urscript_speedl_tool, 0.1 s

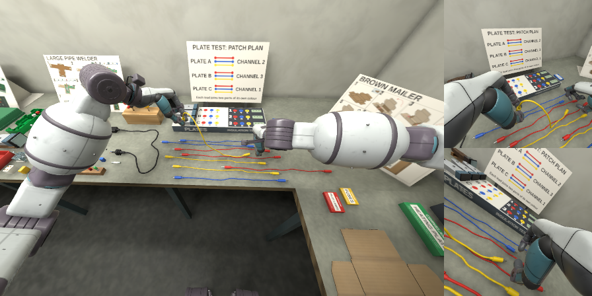R 158 522 429, 4 100 6, 3 -6 100, 10, tips 24 37 134, 26 80 135, 9 54 93. L -153 375 447, 50 85 -13, -17 -5 -98, 0, tips 21 -44 153, 25 -69 154, 9 -55 79. Base. Camera 1352, 0 78 63, 100 0 0

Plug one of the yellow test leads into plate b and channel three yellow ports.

speedl(in_tool([0.000, 0.000, 0.000, 0.00, 0.00, 0.00]), a=5) # right
rq_move(223) # right
set_thumb([-0.002, -0.043, 0.051]) # right
set_index([-0.020, 0.070, 0.080]) # right
set_middle([0.000, 0.000, 0.000]) # right
speedl(in_tool([0.000, 0.000, 0.000, 0.00, 0.00, 0.00]), a=5) # left
rq_move(255) # left
set_thumb([0.000, 0.000, 0.000]) # left
set_index([0.000, 0.000, 0.000]) # left
set_middle([0.000, 0.000, 0.000]) # left
set_base([0.000, 0.000, 0.00])
